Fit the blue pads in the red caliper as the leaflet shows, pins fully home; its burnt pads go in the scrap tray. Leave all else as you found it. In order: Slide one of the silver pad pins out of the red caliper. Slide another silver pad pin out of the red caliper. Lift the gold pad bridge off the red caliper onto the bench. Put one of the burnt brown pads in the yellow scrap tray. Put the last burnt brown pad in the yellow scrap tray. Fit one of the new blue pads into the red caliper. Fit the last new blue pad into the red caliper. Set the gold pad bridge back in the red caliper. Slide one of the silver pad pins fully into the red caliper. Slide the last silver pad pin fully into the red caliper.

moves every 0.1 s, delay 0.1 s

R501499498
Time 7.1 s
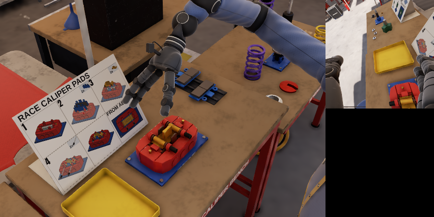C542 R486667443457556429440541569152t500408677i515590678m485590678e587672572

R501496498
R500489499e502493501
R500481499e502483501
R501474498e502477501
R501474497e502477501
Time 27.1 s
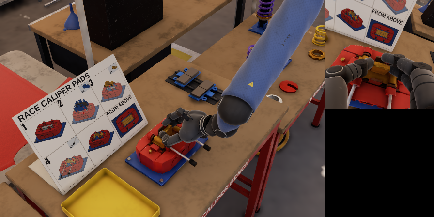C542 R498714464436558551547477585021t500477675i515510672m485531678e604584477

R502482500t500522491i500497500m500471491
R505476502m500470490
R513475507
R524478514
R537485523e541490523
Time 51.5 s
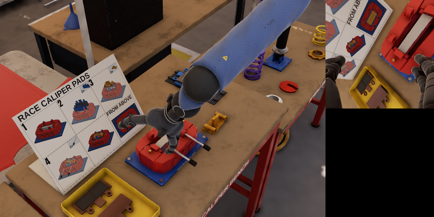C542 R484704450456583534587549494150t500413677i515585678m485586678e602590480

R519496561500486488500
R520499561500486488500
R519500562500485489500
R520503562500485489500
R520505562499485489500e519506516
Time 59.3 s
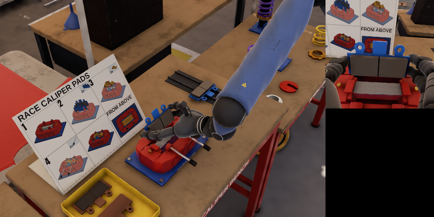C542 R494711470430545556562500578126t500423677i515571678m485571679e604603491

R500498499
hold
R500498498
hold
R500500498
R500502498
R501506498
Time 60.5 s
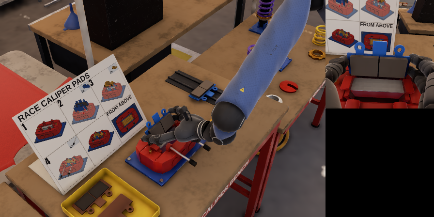C542 R494717470429544555562501579126t500423677i515571678m485571679e602608492

hold
R501499498
hold
hold
Rt500516502i500487501m500487501
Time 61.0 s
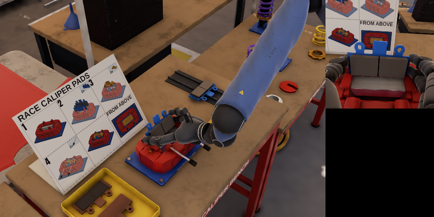C542 R494718470429544555562501578126t500423677i515571678m485571679e601609492

Rt500499500i500500501m500500501
Rt500499500i500501500m500501500
Rt500498500i500502500m500503500
R500498498t500497500i500503500m500503500
R501497498t500493500i500509500m500508500
R504493495t500496500
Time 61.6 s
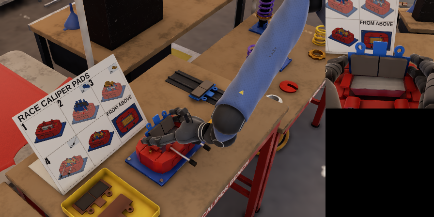C542 R494718470429544555562501578133t500420677i515575678m485575679e602609492

R508489492i500504500
R510487490t500501500
R510487491
R506491494
hold
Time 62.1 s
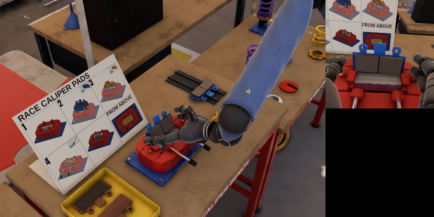C542 R498713466429544555562501579144t500416677i515582678m485582679e603604490

hold
hold
R500498499497502500500t500505500i500496500m500497500
R499496499493504500500t500512500i500488500m500489500
R497495500488506500500t500511500i500488500
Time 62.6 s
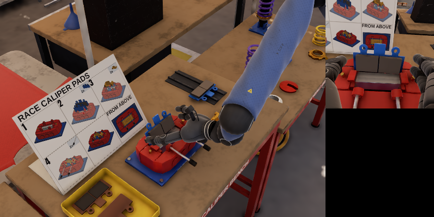C542 R498713466430545555563502578141t500417677i515581678m485581679e603604491

R496493501483508500500t500508500i500488500m500490500
R495492502479510500500t500505500i500488500m500490500e521503518
R495492502478512499500t500504500i500488500m500490500
R495492501479512499500t500506500i500488500m500490500
R495492501479513498500t500507499i500488500m500490499
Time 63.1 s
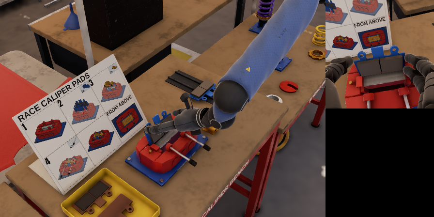C542 R496710468440564549576525560107t500432677i515559678m485562679e612605498

R494491502479514498500t500509500i500488500m500489500
R494491503480515498500t500509500i500488500m500489500
R495492502481516497500t500509500i500488500m500488500e502502502
R495493503482516496500t500509500i500488500m500488500e500489494
R494492502483517496500t500509500i500488500m500488500e498491494
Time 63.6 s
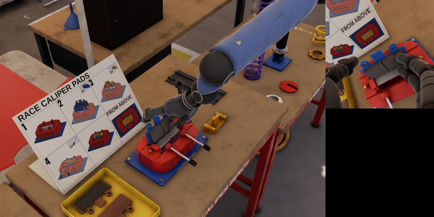C542 R494707469455582536589537525076t500445677i515541678m485546678e614604500

R494491502483517495500t500511500i500488500m500488500e495499496
R495493503483518494500t500512500i500488500m500488500e492496492
R495493504484519494500t500512500i500495500m500487500e490491488
R495492503486519493500t500512500i500495500m500494500e487488484
R495492502487519493500t500512500i500496500m500494500e484491483
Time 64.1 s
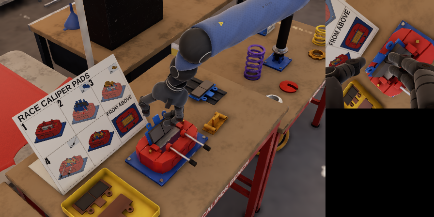C542 R492705471474594521594530484043t500462677i515526678m485527678e610599494

R494492502487520492500t500512500m500496500e482491480
R494493503488520491500t500506498i500494498m500492498e479494479
R495493504489519491500t500503500i500499500m500498500e477494476
R495494503491518491500t500506498i500496499m500496499e478498478
R497495502493514493500t500513496i500492497m500492497e481501483
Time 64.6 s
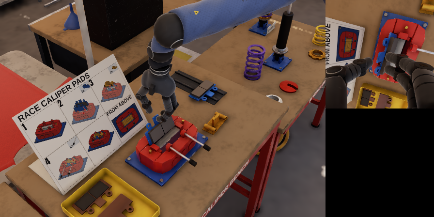C542 R490702472494600505585508448024t500474676i515521678m485521678e601595483

R498496501495509496500t500501500i500502500m500502500e486501488
R499498500498504498500t500496502
Ri500506502m500506502
hold
hold
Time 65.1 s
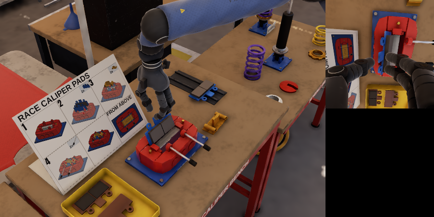C542 R489701473500600500579500438023t500476676i515522678m485522678e598594480

R500504498
R501510498500501500500
R503515497500502500500
R504516497
R506512495
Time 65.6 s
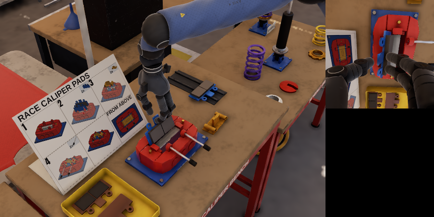C542 R489706473500600500578500437024t500476676i515522678m485522678e598597481

R506505494
hold
R501499497
hold
hold
R500498499500501500500t500504500i500497500m500496500
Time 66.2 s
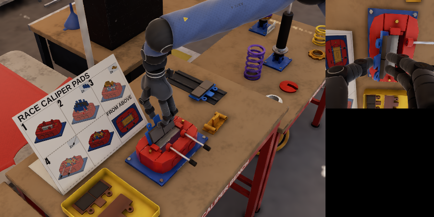C542 R491708471500600500578500437024t500476677i515522678m485522678e599598484

Rt500505500i500496500m500495500
Rt500505500i500496500m500495500
R500499499t500505500i500496500m500495500
Rt500499500i500496500m500495500
Rt500499500i500496500m500495500
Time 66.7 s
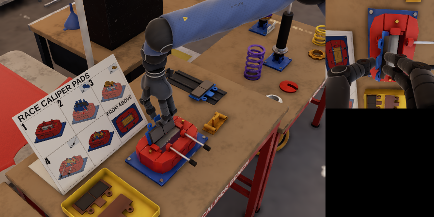C542 R491708472500600500577500436012t500482677i515517678m485515678e599598484

Rt500498500i500496500m500495500
Ri500496500m500495500
Ri500496500m500495500
Ri500496500m500496500
Ri500495500m500497500
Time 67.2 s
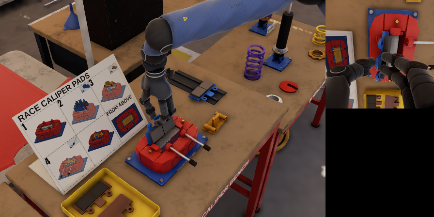C542 R491708472500600500577500436008t500480677i515512678m485509678e599598484

R501498498i500495500m500500499
R502496497t500507497i500497498m500495497
R503492496t500516494i500492495m500489495
R505485494500501500500t500523489i500486492m500483492
R507477493500504500500t500522489i500484492m500481491
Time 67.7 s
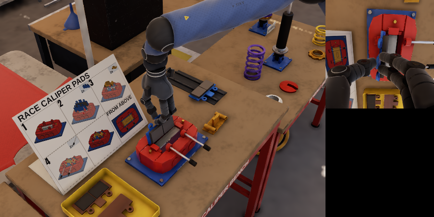C542 R492706470500600499577500436000t500485675i515507676m485507677e600597484

R507475493500512500500t500522489i500483492m500479489e505482492
R506477494500522499500m500478489e503483491
R505484494500533498500e499497497
R503493496500541498500e496513506
R502499497500546498500e495518508
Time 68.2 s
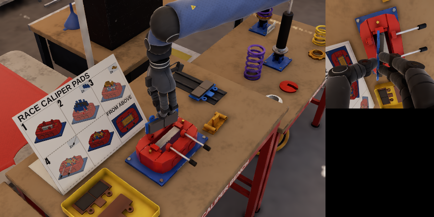C542 R495698468501600499540499409000t500485675i515506676m485506677e603593483

R502499497500547498500e495514506
R503497495500547498500e496503499
R503497495501546498500e496502498
R503497496501545497500e496499495
R502499497500545497500e495504498
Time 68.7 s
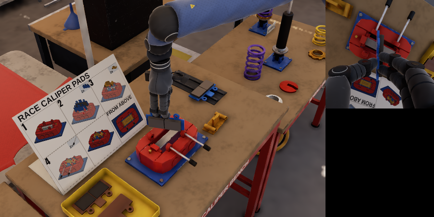C542 R497698467503600498459499409000t500485675i515506676m485506677e602595484

R502499497501545497500e496503498
R502498497501545497500e497503499
R502497496501545497500m500478488e497500497
R503498496502545497500e497500497
R503498496502545497500e497500497
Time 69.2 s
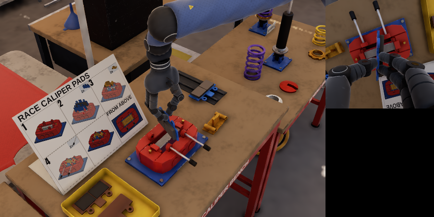C542 R498698466505600496408503461000t500485675i515506676m485506677e602595484

R502497496502545497500e497499497
R502498497502545496500e496497494
R503498497502544496500e496490489
R502501497502540496500e495495491
R501504497500532495500e491500492
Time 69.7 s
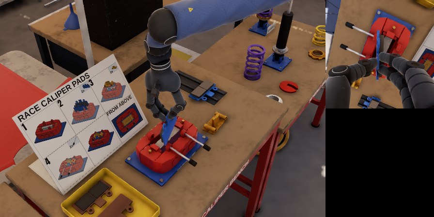C542 R499699465508600494411509545000t500485675i515506676m485506677e602591481

R500510498498521495500t500521490m500477487e487505492
R500513499497510495500e485509492
R501512498497503495500e485513494
R502507497497501496500e488511496
R502502497e492506497
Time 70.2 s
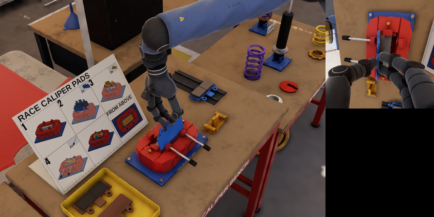C542 R499705464515598488423519561000t500485675i515506676m485506677e596594478

hold
hold
hold
hold
R501499499
R502500501500502500500
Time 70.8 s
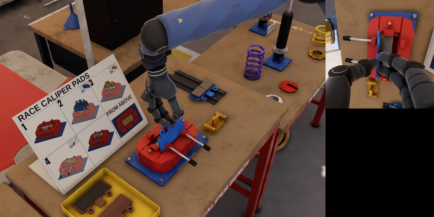C542 R500705464515598488423520561000t500485675i515506676m485506677e596594478

R503501501499502500500
R502502500i500484492m500476486
R501503499
R500503498
R499502499500501499500
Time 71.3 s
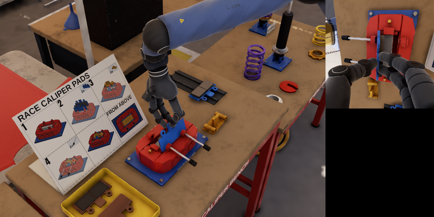C542 R500707465515598486425520562000t500485675i515506676m485506677e597596480

R498500500
R497499501500500500500
R498498499
R499498498501500501500
R501498499
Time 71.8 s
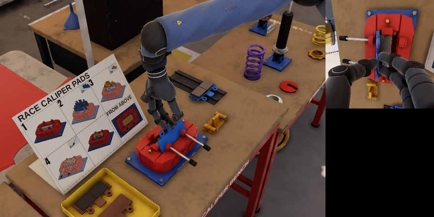C542 R500709465515598486425521563000t500485675i515506676m485506677e596597480

R503498499502500502500
R503498498503500504500
R504498495504500505500
R505498494505500506500
R505498493506500507500t500520491i500485493m500475486
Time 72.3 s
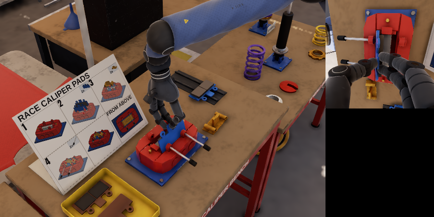C542 R501709465510599490424514563000t500485675i515506676m485506677e600596483

R505498494506500507500e514496510
R505499494505500507500e513496508
R505499494505500506500
R505500495504500506500
R504501495504500505500
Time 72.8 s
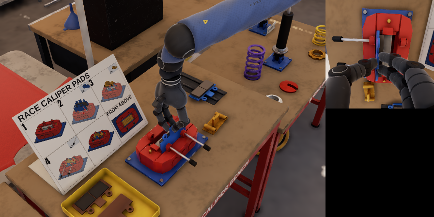C542 R503709463498600501423498564000t500485675i515506677m485505677e609593489

R503503496503500503500
R502503497
R501503498
R500503498
R500503498m500475485
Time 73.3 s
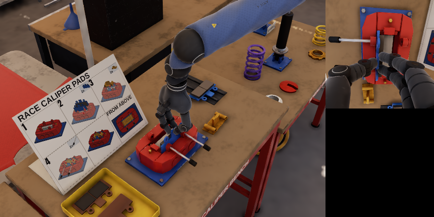C542 R504712462494600504423493564000t500485675i515506677m485505677e610594491

R500503499
R501503499
R501503499
R500504498
R500504498
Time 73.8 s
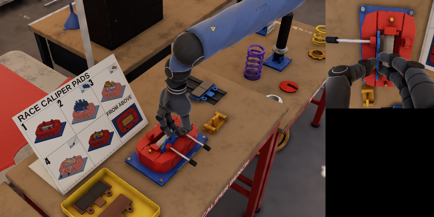C542 R504715462494600504423493564000t500485675i515506677m485505677e610596491

R500504498
R501504498e498504501
R501503498e498503501
R500502499e498504501
R500502499e497505501
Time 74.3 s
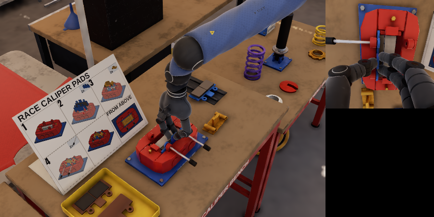C542 R504718462494600504423493564000t500485675i515506677m485505677e609597492

R500502499e498504501
R500500498e498503501
Rm500474484e499503501
hold
hold
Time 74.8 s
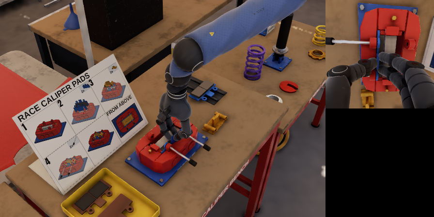C542 R504719462493600504423493564000t500485675i515506677m485506677e609598492

hold
Rt500512495i500491496m500484491
Rt500502499i500498499m500497498
Rt500499500i500501500m500501500
Rt500498500i500502500m500502500
R500499499t500497500i500503500m500503500
R500497499t500493500i500509500m500508500
R500493499t500484501i500520501m500521500
R500489499t500477501i500525501m500525500
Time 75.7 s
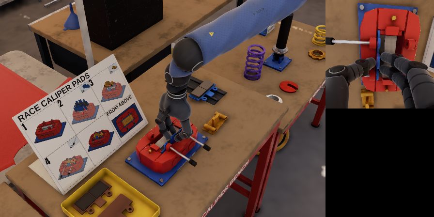C542 R504719462494600504423493564013t500478675i515513677m485513677e608598492

R501484500500499500500t500474501i500528501m500527501
R502480503500497500500t500473500i500528500m500529500
R505481510500494500500t500473500i500528500m500529500e509489500
R508487518500490499500t500476500i500528500m500529500e511490501
R512495526501485499500t500473500i500528500m500525500
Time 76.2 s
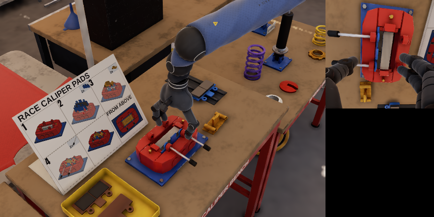C542 R505711466493600503419493559096t500437677i515556679m485556678e612593492

R514503531501482499500t500478501i500525500m500523500
R515507534501481498500t500486499i500516499m500516499
R515508534500480498500t500496499m500509499e512500508
R515508534500479499500e512499508
R515507535501480499500t500501500e512502509
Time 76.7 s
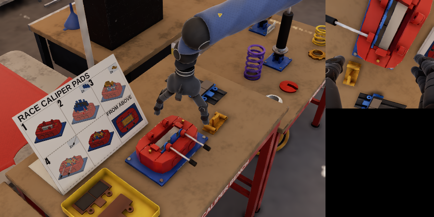C542 R512714483495600502404495528150t500413677i515585678m485584678e619591496

R515508535501480499500m500501500e512513516
R515508535501480499500e513518518
R516509535501480499500e513521520
R516508535501480499500e512518517
R515508534500480499500e510516514
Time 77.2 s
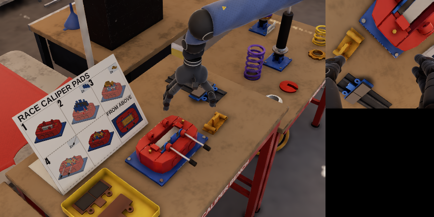C542 R520719505496600501401497488150t500413677i515585678m485586678e629598506

R515508533501480499500e509518514
R515508534501480499500e509515512
R515508535501480499500e508516512
R515508535500480499500e508518512
R516508534500479499500e506514509
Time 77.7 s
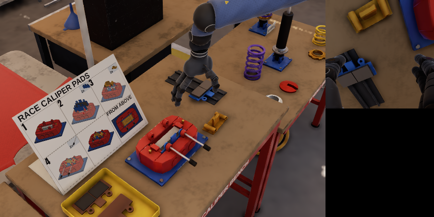C542 R528724523498600500412498453150t500413677i515585678m485586678e635605512

R515508534501479499500e505512507
R514507534501480499500e505516509
R514507531500483499500e503516508
R512506526500485499500
R509504518501489500500
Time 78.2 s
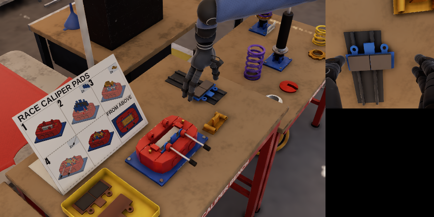C542 R534728540499600499431499428150t500413677i515585678m485586678e638609516

R505501511501493500500
R503499505
hold
hold
hold
R499502498
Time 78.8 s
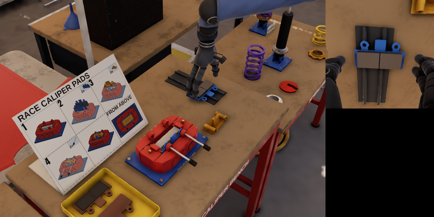C542 R536729544500600500438500422150t500413677i515585678m485586678e639610516

R499506499e496514504
R499511499e496521507
R500513499e497521507
R499513498
R499511498
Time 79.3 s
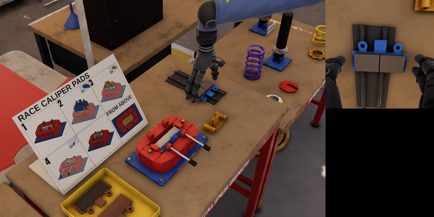C542 R536735545500600500438500422150t500413677i515585678m485586678e639615518

R500508498
R500505498
R500502498
hold
hold
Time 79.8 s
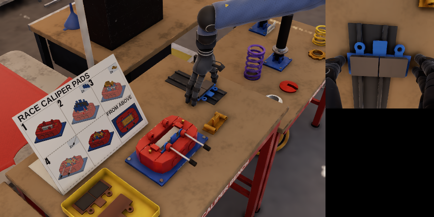C542 R535739544500600500438500422150t500413677i515585678m485586678e638618519

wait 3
R501498499
hold
hold
R500498498
hold
Rt500504500i500496500m500495500
Rt500512500i500488500m500487500
R501498499i500488500m500488500
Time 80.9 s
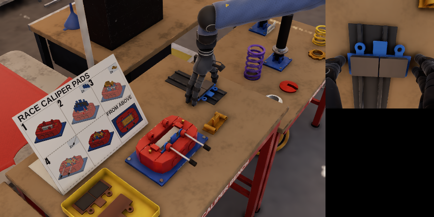C542 R536738544500600500438500422144t500416677i515583678m485582678e638618519

Rt500509500i500489500m500489500
Rt500494500i500501500m500499500
Rt500506503i500493502m500491502
Rt500520504i500484502m500483502
Rt500531503i500476502m500475502
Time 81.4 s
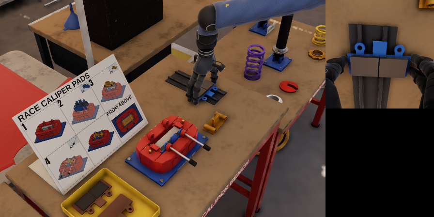C542 R536738544500600500438500422130t500421677i515574678m485573678e638618519

hold
R500496498t500532501i500474501m500473501
R499492498500499500500
R499484498t500531501m500472501
R499475497500498500500
R496467492501492500500
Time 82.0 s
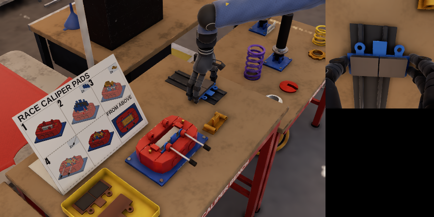C542 R536736544500600500438500421126t500423678i515571679m485571678e639617519

R492464486501484501500
R487466478502475501500e492476487
R484471473502467501500e489475485
R482475468503463501500e488476484
R481478467504462502500e493485490
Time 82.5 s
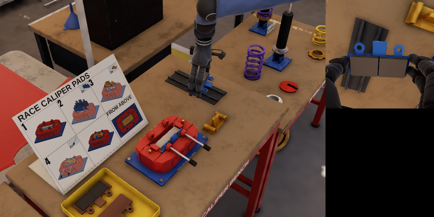C542 R531721536498600502469501405126t500423677i515571679m485571678e637605513

R481481466506461503500e496492495
R482483467507461503500e497490494
R482484467508462503500e496484490
R482485466510462503500e496482488
R482487466512462503500e496483488
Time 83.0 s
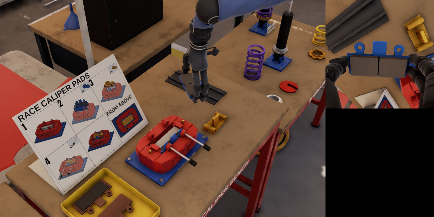C542 R521712520490599510538513408126t500423677i515571679m485571678e636596508

R482489466513463503500e499494496
R483491467515464503500e499497498
R484493468517465503500e496492493
R483494468519466503500e492486486
R483495467521467502500e490494491
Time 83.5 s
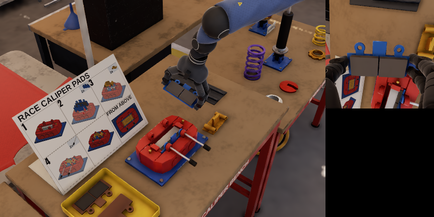C542 R511708501472593525586535464126t500423677i515571679m485571678e633587501

R484497467523468502500e487502495
R485499469525470501500
R485501470527472501500
R484502469528473500500
R484504468530475499500e464505480
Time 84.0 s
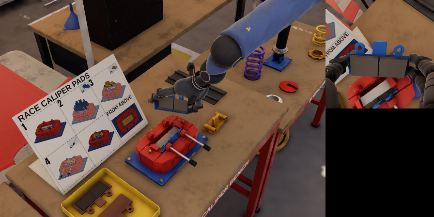C542 R502708486451576543587538532126t500423677i515571679m485571678e623583492

R485506470532478499500e458512480
R487508473531480499500e456513476
R488506476528483500500e462520485
R491504481521487500500e472522492
R495503488514492500500
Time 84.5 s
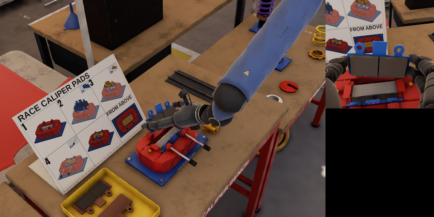C542 R495711472433550555567507574126t500423677i515571679m485571678e604590482

R498500494507496500500
hold
hold
hold
hold
hold
